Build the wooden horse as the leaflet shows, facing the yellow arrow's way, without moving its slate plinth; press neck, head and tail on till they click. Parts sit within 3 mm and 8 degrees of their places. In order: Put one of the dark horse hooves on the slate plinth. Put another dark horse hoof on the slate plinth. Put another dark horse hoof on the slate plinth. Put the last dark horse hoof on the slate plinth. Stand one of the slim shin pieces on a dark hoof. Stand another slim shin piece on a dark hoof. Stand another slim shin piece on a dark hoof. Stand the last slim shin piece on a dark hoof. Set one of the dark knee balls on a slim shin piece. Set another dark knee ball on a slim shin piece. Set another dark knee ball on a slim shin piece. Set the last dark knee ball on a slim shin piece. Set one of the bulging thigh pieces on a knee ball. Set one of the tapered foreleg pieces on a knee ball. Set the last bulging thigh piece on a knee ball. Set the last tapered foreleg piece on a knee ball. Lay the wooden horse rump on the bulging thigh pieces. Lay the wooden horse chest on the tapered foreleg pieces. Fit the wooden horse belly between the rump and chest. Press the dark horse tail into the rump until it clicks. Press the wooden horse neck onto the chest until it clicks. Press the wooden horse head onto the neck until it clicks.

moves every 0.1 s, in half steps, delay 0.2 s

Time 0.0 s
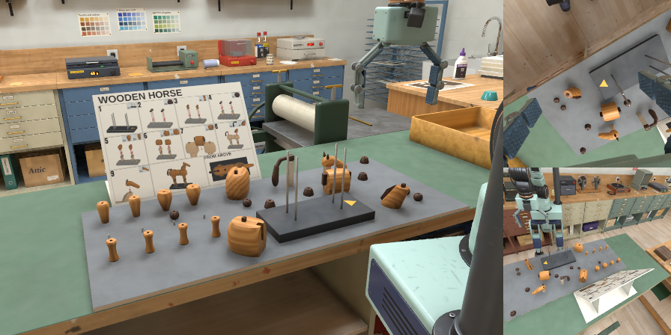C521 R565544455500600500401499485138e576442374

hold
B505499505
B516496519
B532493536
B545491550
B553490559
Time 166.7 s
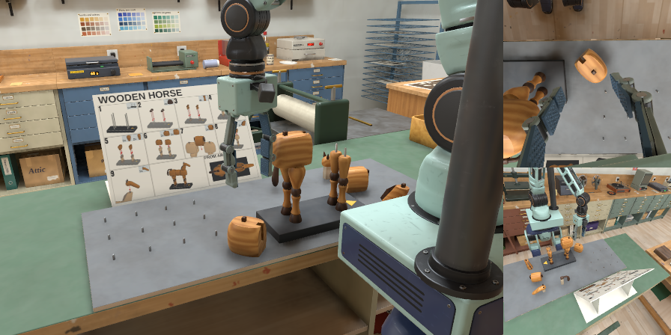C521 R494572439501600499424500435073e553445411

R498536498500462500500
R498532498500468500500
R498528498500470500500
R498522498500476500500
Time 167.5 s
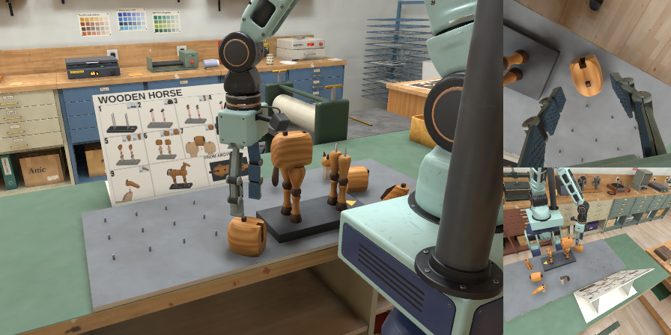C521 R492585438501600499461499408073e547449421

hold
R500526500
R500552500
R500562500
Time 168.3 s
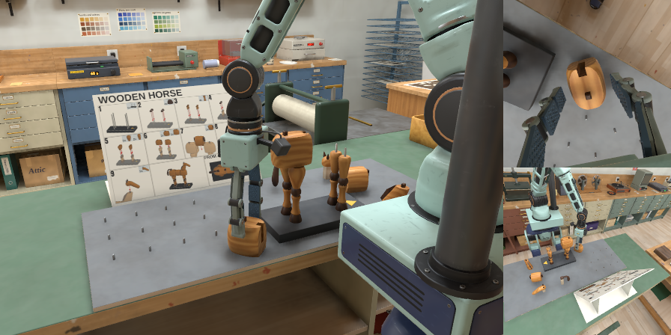C521 R492599438500600499462499407073e538456428

R500522500
hold
R500502500
hold
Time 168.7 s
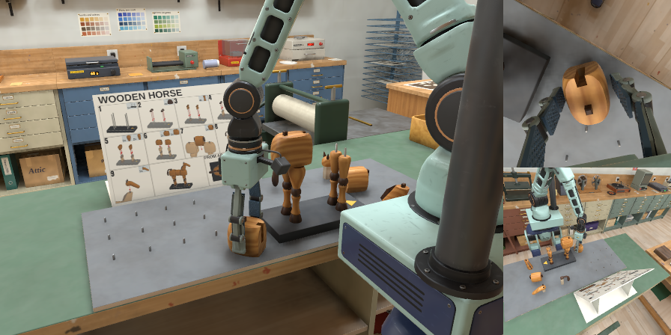C521 R492605438500600500462500407073e534459430

hold
R500500500500500500477
hold
hold
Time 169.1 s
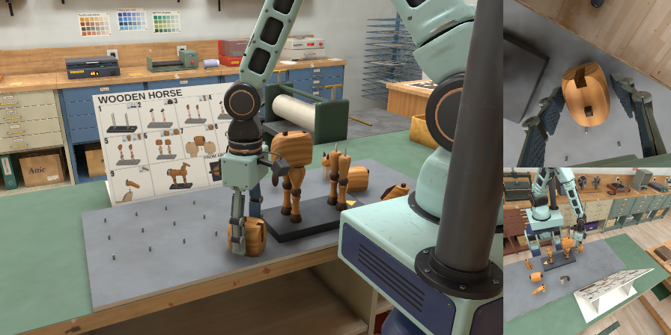C521 R492606438500600500462500407073e534459430

hold
hold
hold
Re507504514
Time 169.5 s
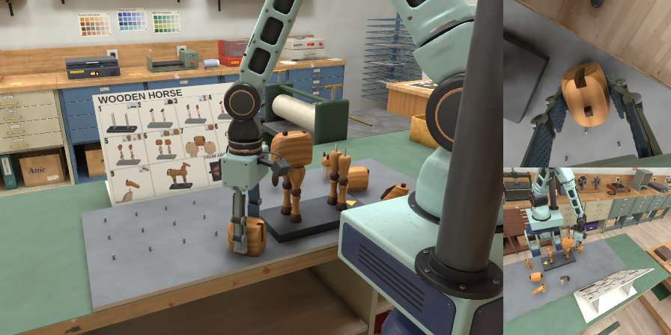C521 R492606438500600500462500407057e534459430

R500500500500500500490e518508531
Re525512540
Re529516546
Re532522552
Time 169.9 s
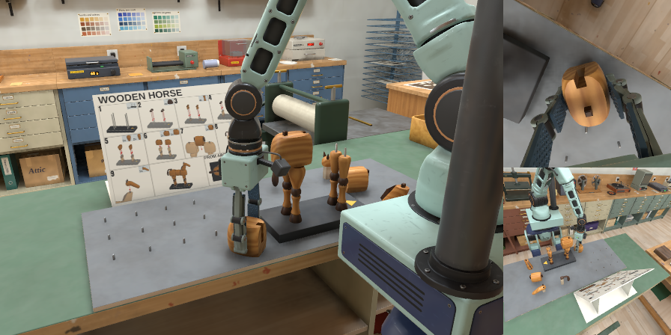C521 R492606438500600500462500407057e536460433

Re534526554
R500502498498500500500e536530556
Re538536559
Re541544563
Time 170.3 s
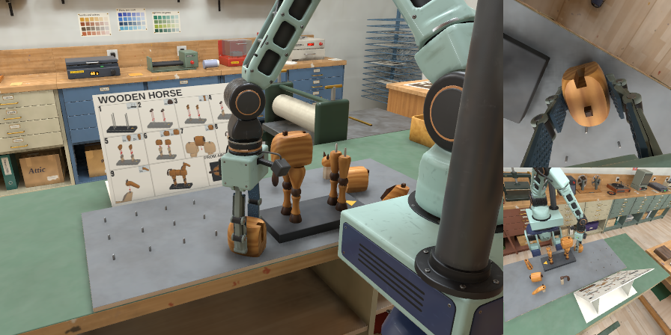C521 R492606438500600500462500407057e544465446

R500496500e542544557
R500476500500508500500e536516527
R500454500500516500500
R502434500500526500500
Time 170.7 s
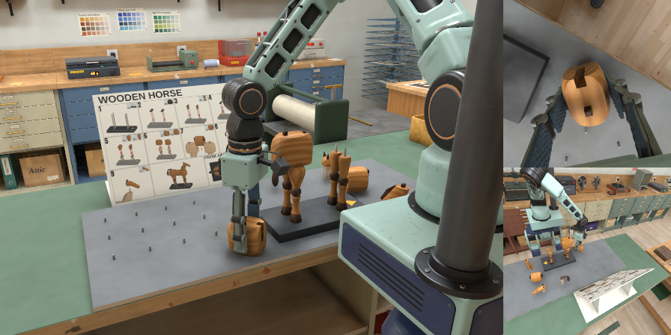C521 R492605438500600500461500408057e551472455

R502426500500532500500
R504422502500536500500e537456459
R504422504498538500500
R509422507498538498500
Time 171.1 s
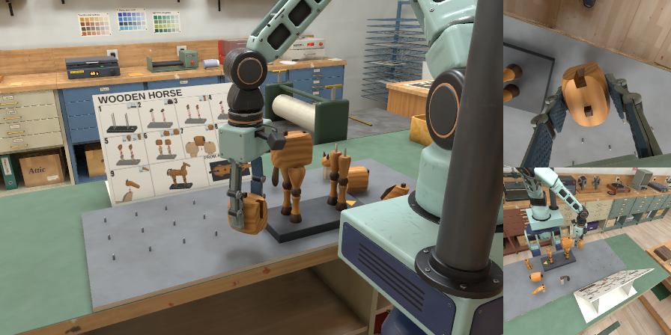C521 R493590438500600500443500418057e558465450

R511422509500538498500
R513422509500538500500e538462447
R515424511500538500500e538468447
R519426515500536498500e534470445
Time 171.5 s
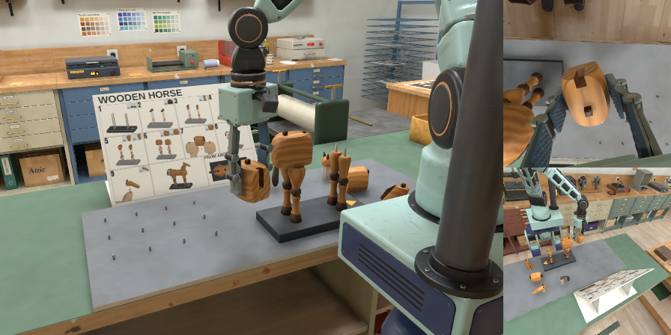C521 R495571440500600500420500440057e569453437

R519426517500536498500
R523428516500536498500
R530428520500538500500e530478440
R534432524500538500500
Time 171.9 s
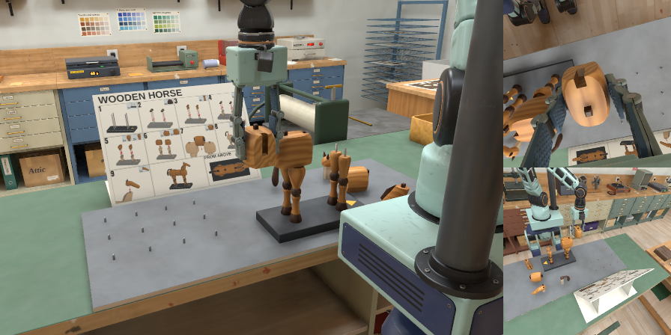C521 R499557443500600500408500461057e575448428

R538436527500536498500
R540442529500536498500
R544446533500538498500
R551450534498538500500
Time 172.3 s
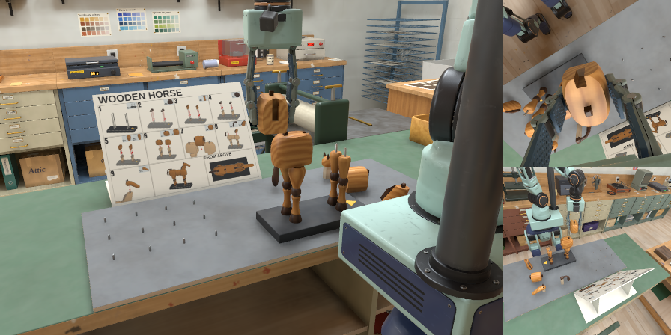C521 R506542448500600500401500488057e582444415

R555454536498536500500
R557460540500536498500
R557466542500538498500
R559474542500538498500
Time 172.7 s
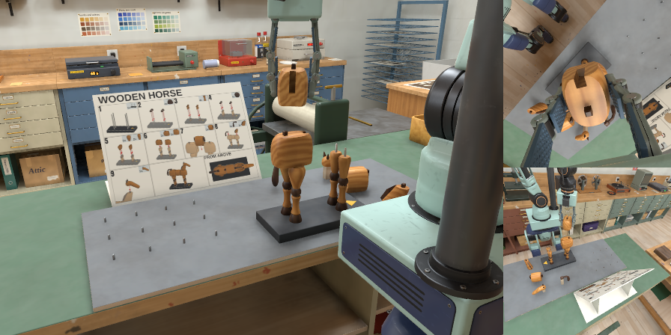C521 R517532455499600499401499515057e591445412

R563484544500536498500
R563498544502536498500
R561514542502536498500
R555532538500538498500
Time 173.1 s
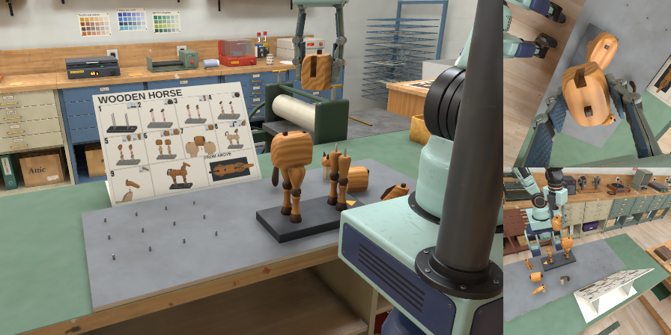C521 R532527466500600499411500546057e597446409

R546548533500538500500
R534562526502538500500
R527570518502536500500
R517574511502536500500
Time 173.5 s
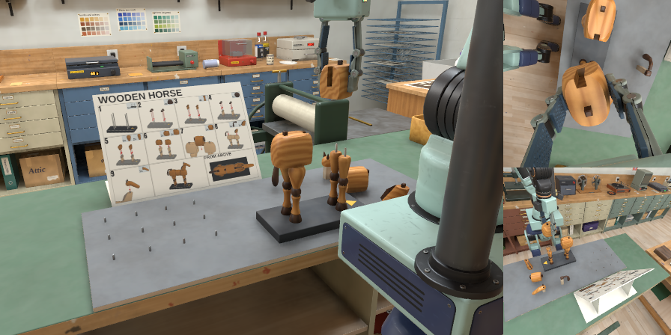C521 R541535473500600498425501566057e596445408

R511574507502536500500e473498516
R504568506502534500500e484502525
R502558504502528500500
R502542502502520500500
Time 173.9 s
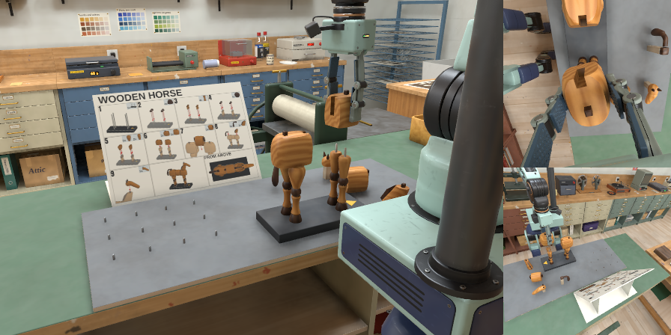C521 R545552475500600498446501584057e590444409

R500528498500514500500
R500514498
hold
R500498500
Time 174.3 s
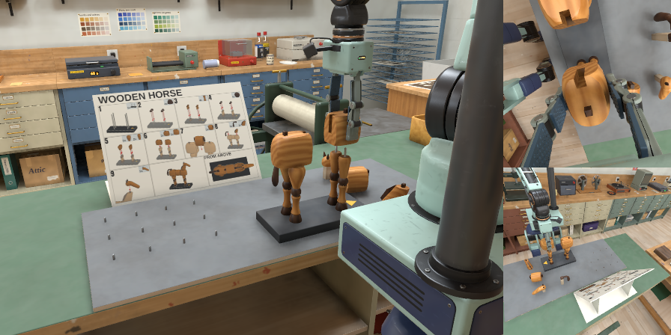C521 R545560475500600499458501591057e589445415

hold
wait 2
R500502500
R500506500502502500500
R500510500
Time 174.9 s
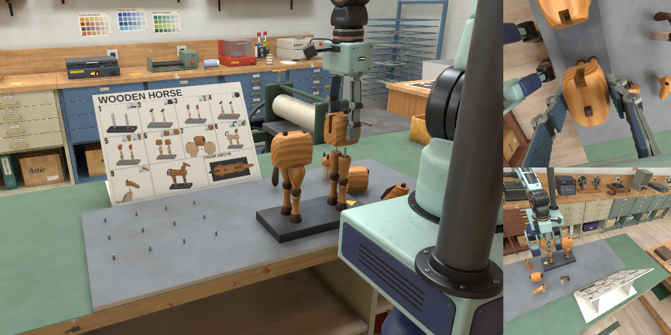C521 R545560475500600499458501591057e589445415

R500510500
R500512500
R500510500
R500510500
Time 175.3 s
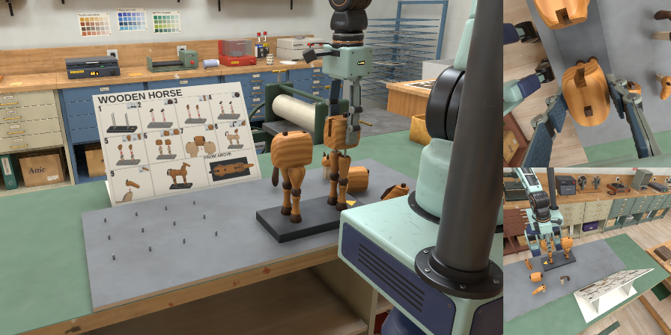C521 R545563475500600500459500591057e589445416

R500510500
R500510500
R500510500
R500510500
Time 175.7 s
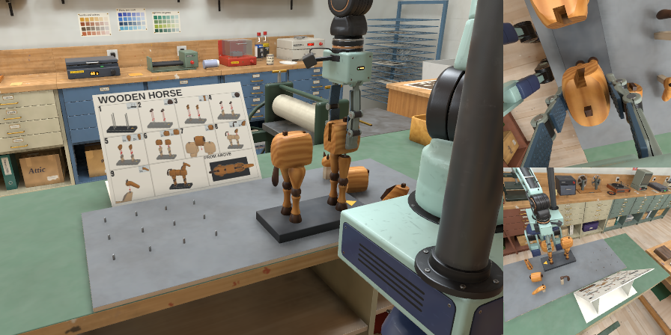C521 R545565475500600500459501591057e590446417

R500510500
hold
hold
R500500500
